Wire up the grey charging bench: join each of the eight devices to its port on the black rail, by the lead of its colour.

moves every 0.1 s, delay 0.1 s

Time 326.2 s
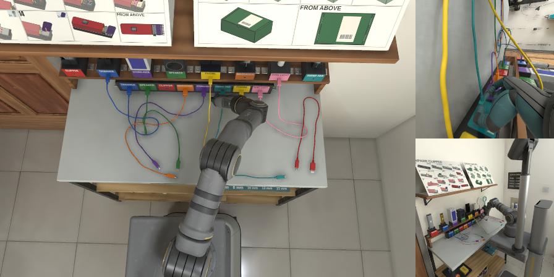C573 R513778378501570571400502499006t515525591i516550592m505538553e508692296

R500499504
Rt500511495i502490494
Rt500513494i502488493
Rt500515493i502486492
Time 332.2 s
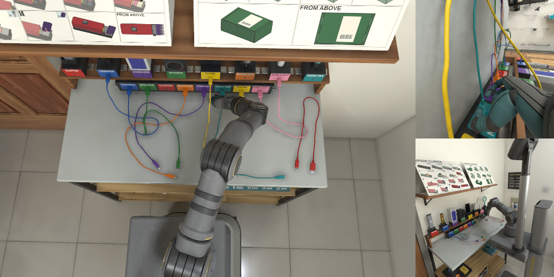C573 R513778376500570571400501499017t515518591i514560592m505536559e508691296

hold
hold
R499499500t500505500i500495500m500500501
Rm500500501
R499499499i500495500
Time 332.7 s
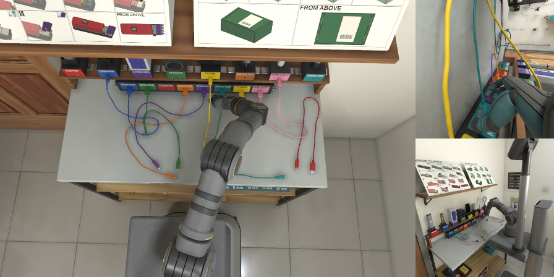C573 R513778376500570571400501499014t514520591i514558592m505536562e508690296

Ri501495500
Rt500502500i500495500
Ri500495500
Rt501503500i501495500
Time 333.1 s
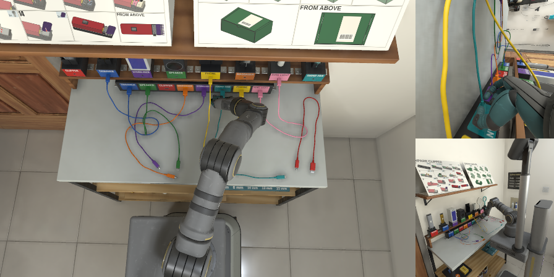C573 R513778376500570571400501499007t514524591i515552592m505536562e508690296

Rt501503500i501494500
Rt500499499i500499499
Rt501508495i502491494m500500499
R500500501t502518489i504484487m500500497
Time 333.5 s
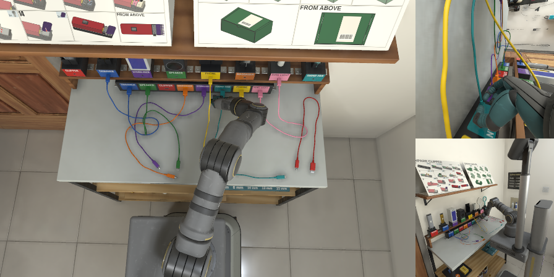C573 R513778376500570571400501499006t515524591i515549592m505536562e508690296

Rt503525485i505479483
Rm500500497
R501500501t503525484i506478482m500500497
R501500502
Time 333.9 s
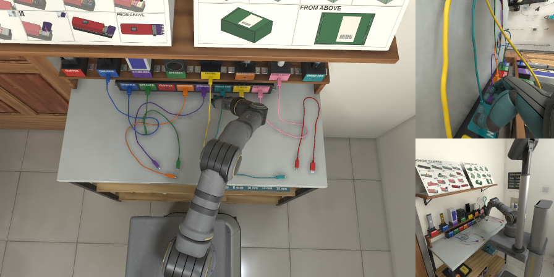C573 R513778376501570571400501499006t515525591i515550592m505537559e508690296

R501500503m500500497
R501500504
R501500505
R501500506m500500498
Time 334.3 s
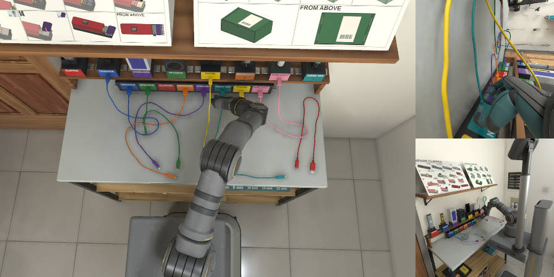C573 R513778376500570571400502499005t515525591i515550592m505537556e508691296

hold
R500501505
Rt501525483m500501498
hold
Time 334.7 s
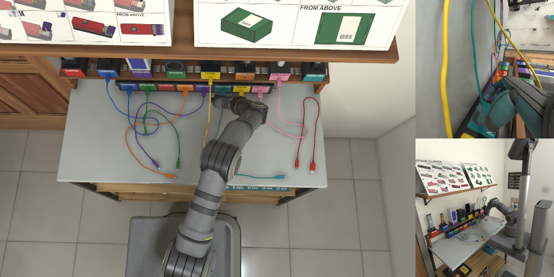C573 R513778377501570571400501499006t517525592i515549592m505537553e508691296

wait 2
R500500504
R499500505
hold
R499500506
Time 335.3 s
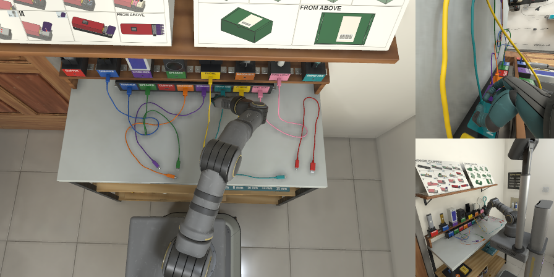C573 R513778377501570571400502499006t517525592i515549592m505538553e508691296

R501501506
R503501506
R503501506
hold
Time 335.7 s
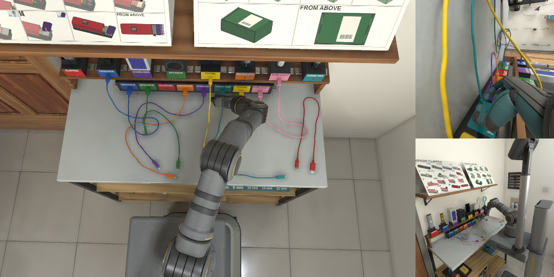C573 R513778377500570571400501499006t517525592i515549592m505538553e508692296

R500500506t499525482i505478483
R499500506
hold
R500501506
R501501506
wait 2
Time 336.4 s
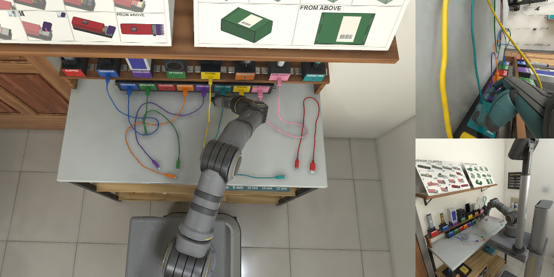C573 R513778377500570571400501499006t518525592i516550592m505538553e508692296

R499501506
R499501507
R498500508
R499500508
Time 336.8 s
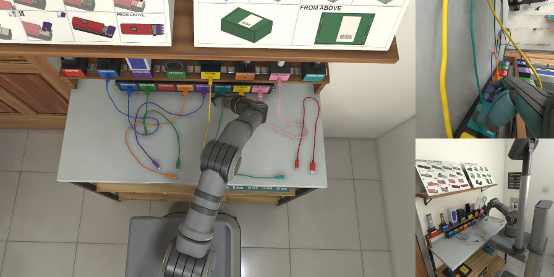C573 R513778377501570571400501499006t518525591i516550592m505538553e508692296

R501500509t500524483
R503501509
hold
hold
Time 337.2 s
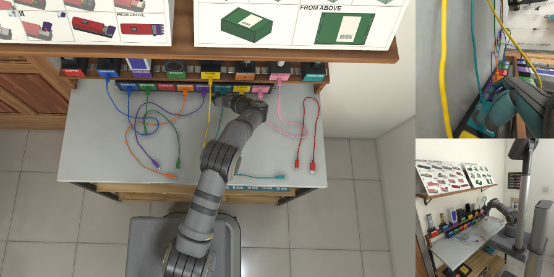C573 R513778378500570571400501499005t519526591i516550592m505538553e508693296

hold
R500501505
Rt499523485i505476481
hold
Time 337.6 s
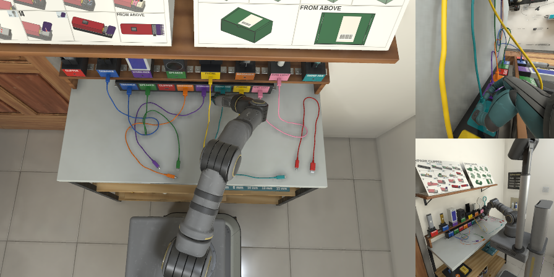C573 R513778379500570571400501499005t519526591i516550592m505538553e508693296

hold
R500500503t499513494i502486492
R500500500t500501500i500499500
R499500495t500499500i500501500
R499501491t500498500i500502500
R499501492t500498500i500503500
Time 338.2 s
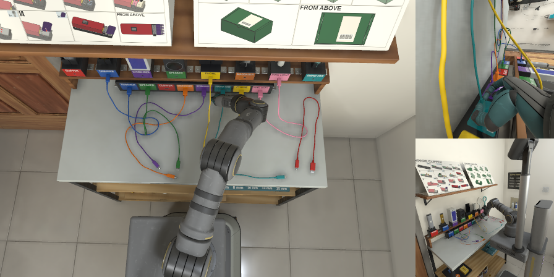C573 R513778378501570571400501499007t519525591i516551593m505538553e508691296

R500500495t499497500i499504500
Rt498497500i499505499m500499504
Rt497498500i499504499m500498506
Rt497500500i499502499m500499506
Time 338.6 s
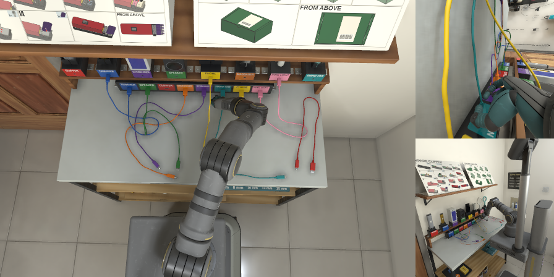C573 R513778376500570571400501499012t518522591i515556592m505537554e508690296

Rt498505500i500495500m500500507
Ri500495500
Rt499505500i500495500
Ri500495500
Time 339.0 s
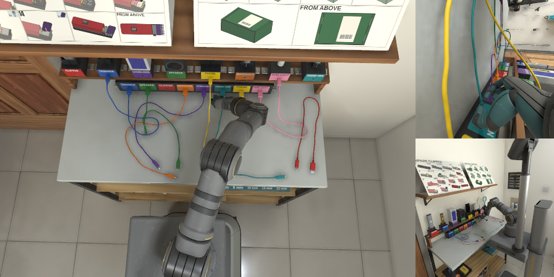C573 R513778376500570571400501499006t515525591i515553592m505536562e508690296

Ri501495500
Rt500501500i501495500
Rt500502500i501495500
Rt500503500i500495500
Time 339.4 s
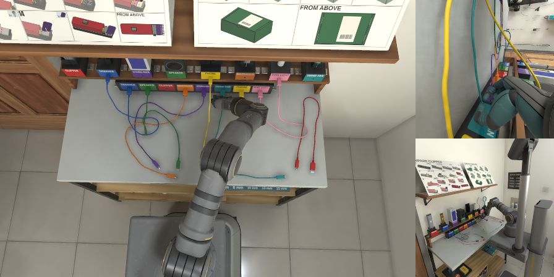C573 R513778376500570571400501499001t515528591i516547592m505536563e508690296

Rt500504499i500496499
Rt500505499
Rt501504497i501495497
Rt502513492i503487491m500500498
Rt503521485i505480483m500500497
Rt504524483i506478480
Rm500500497
